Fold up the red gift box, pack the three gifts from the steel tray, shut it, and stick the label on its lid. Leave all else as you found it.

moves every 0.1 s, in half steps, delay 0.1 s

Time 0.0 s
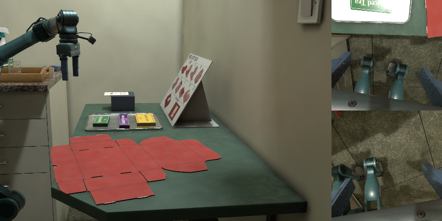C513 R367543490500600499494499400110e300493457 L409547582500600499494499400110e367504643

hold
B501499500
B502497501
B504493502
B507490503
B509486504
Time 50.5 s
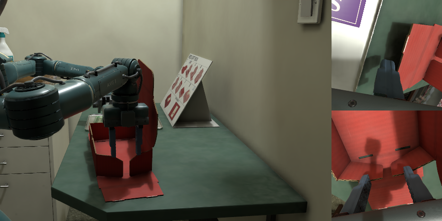C513 R474579466501600500596499528053e443535398 L446590561517579441522438425000e365539615

R489518536 L511480464496500500500
R487522535 L511460469492500497529
R490522522 L512442463491500496500
R495522508 L516430446489500498527
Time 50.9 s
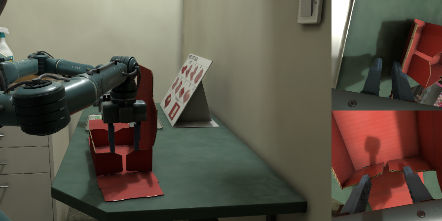C513 R472579473501600500596499528053e445535403 L449583553519576438521435427026e369537615

L521442430489500498500
L525464421488500497513
L523490427
L521506435e545486486
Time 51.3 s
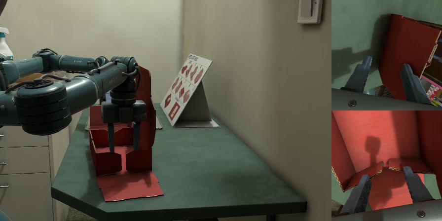C513 R472579473500600500596500528053e445535403 L453575538520571432520430432048e377535613

L517518444504500500500
L516524453512500503500
L513524461523500508500
L511520469532500509500
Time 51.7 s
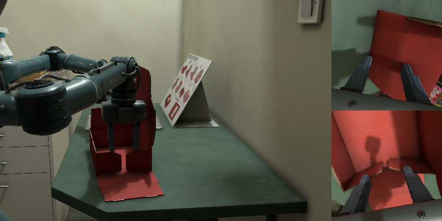C513 R472579473501600500596499528053e445535403 L456578528518577438522436426048e388531608

L511522472536500511500
L510524473537500512503e567452448
L510528478540500512500
L506532487540500509492
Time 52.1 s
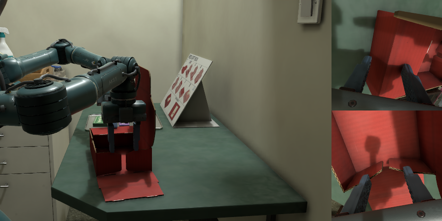C513 R472579473500600500596499528053e445535403 L458582522512591461526459412051e401521598

L506536499542498498500
L506538506546498487489
L507532507541496484500
L507524507531496485496
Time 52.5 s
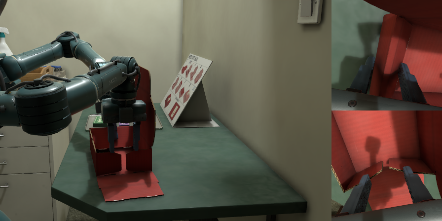C513 R472579473500600501596499528053e445535403 L458589522518598489526485405040e409514588

L506518509527496484500
L505516508525496483486
L505510510522496474500e508474472
L505506522521496464481
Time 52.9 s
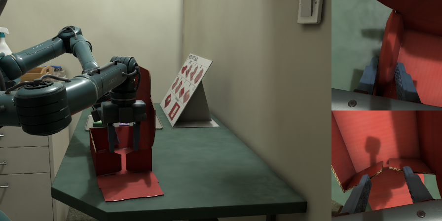C513 R472579473500600501596499528053e445535403 L459591522532594506527497404026e412509582

L507504526519498460500
L508504524517498463490
L509504513511498476495
R499520497 L503504509504498491489
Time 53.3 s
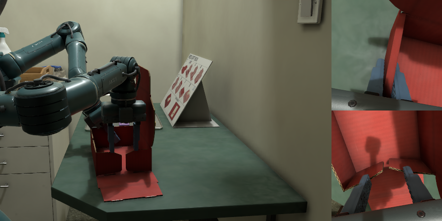C513 R472579473500600501596500528053e445535403 L460591525554583514527499404012e412507580

hold
L501504510
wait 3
L501518510503498499504
L501532510
L501546510
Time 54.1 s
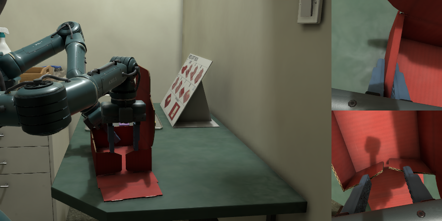C513 R472579473501600501596499528053e445535403 L460591525556581514526499404010e412508580

L501556510502496504504
L499550509
L501544510502496501500
hold
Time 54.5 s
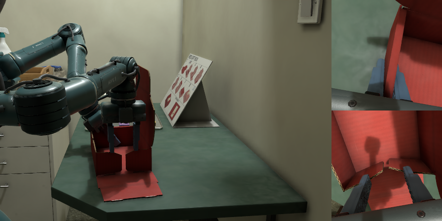C513 R472579473501600501596499528053e445535404 L460593525555582514527499404009e413509579

R500516496498504503496 L502540511
R506492480496520502500 L502524511
R512468463497538501494 L502508511
R516462453500554500494 L502504511
R515476450500562500494e484484461
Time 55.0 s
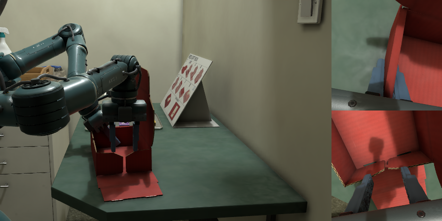C513 R474575467500600499600500509043e444533399 L460593526554583515528499404009e413509580

R516490449499566502494e485488464 Le503496495
R516494449501568503494e485496464
R514498449506566509494e483504460
R514502449513564513494
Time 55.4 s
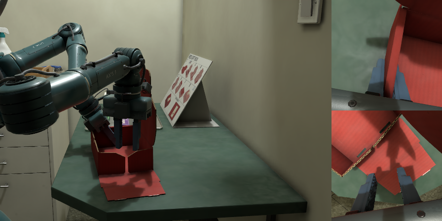C513 R477573457499600501592502462031e440532391 L460593526554582516528499404009e413508579

R514506449520560517494
R514508452528556523494 L501504503499500497500
R514510452533552526494 L502504504493500496500
R515510455536548528494 L502504504487500494500
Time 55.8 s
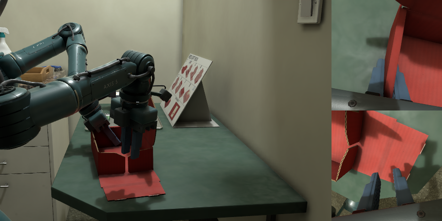C513 R479574446488597521566523429019e434537380 L460593526555582515528498404009e412509581

R515510455538546529494 L502504504484500492500
R516518453536546528494 L501504503484500492500
R515546455531538522496e466530461
R514570459522528517497 L502504501
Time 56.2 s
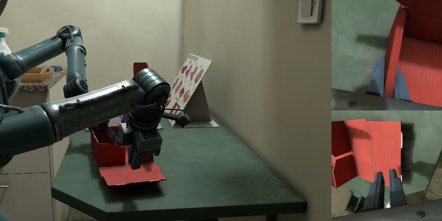C513 R482577436482584551533554422008e427544371 L460593527558582506528487405009e409511586

R509554475512516508500
R504522491503506502497 L502504501499500497500
hold
hold
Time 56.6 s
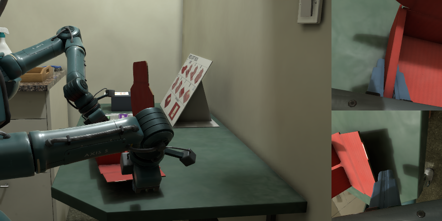C513 R484586432483579559522562424000e425547369 L460593526558582506528487405009e409511586

R501518513500498500500 L502504501499502497490
R502530527 L502504501501500498500
R498524539 L503506502507500500500
R492504545500498500514 L504504500515500503500
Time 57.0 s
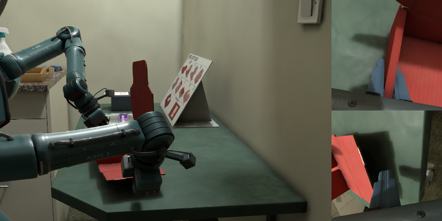C513 R484589435482579559523561424000e426548371 L460593526558582505528486405009e409511586

R491482537503498502500 L506504499519498503500
R490462534508500503529 L506504494516498501500
R488442540509500504500 L506504494507498500500
R484428554511500502528
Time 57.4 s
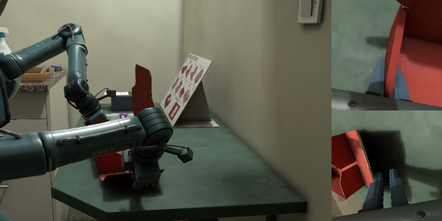C513 R482584443481577561522564426021e428548373 L460593526554582516529500404009e413509580

R478440571512500503500e515486514
R476464577512500503514e515494517
R477490573e514498516
R480508564
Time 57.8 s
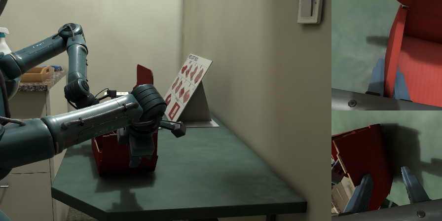C513 R478574457480571567521570432048e431546376 L460593526554583516529500404009e413509580

R484518554496500500500
R487524546488500497500
R487522539477500495500
R488522533468498491500
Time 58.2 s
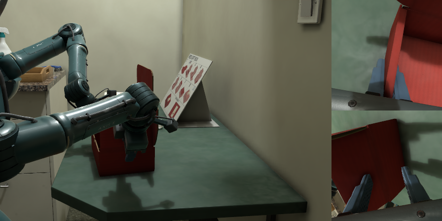C513 R475577468481575563522566428048e434545380 L460593526554583516529500404009e413509580

R490524530463498491500
R490524530462498489503
R493530522463498488500
R495534511464500486492
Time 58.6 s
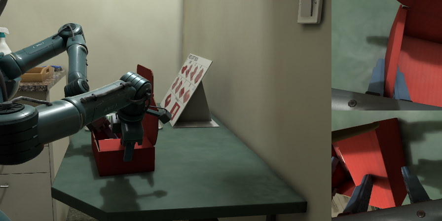C513 R473581474487590541526543414051e440540390 L460593526554583516529500404009e413509580

R501538503466502476500e514472533
R506538499468502465494
R508532495475502465500
R508526495483504470497
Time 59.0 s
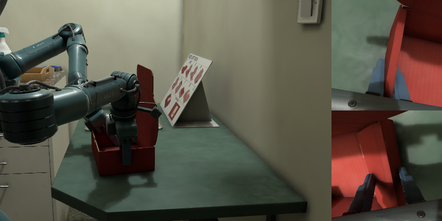C513 R473588475506598519531517406039e442535395 L460593526554583516529500404009e413509579

R508520495487504472500
R508516495488504471486
R512510493496504466500
R513502491504502460490
